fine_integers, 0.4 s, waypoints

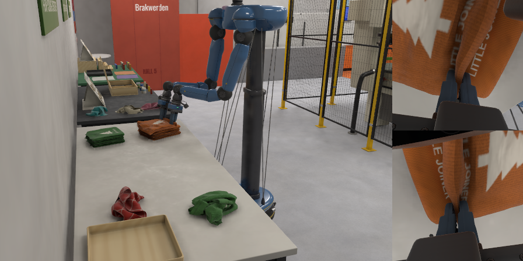R 499 -159 85, 24 11 -96, 88 40 26, 8. L 458 -33 83, 24 10 -97, -88 -40 -26, 8. Base. Camera 1005 2264 800, -28 -91 -31, -95 30 0
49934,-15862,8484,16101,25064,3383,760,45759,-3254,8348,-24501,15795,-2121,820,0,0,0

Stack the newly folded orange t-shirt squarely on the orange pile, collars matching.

49938,-15888,8750,16030,25078,3424,588,45815,-3198,8716,-24479,15745,-2151,404,-22,-18,1
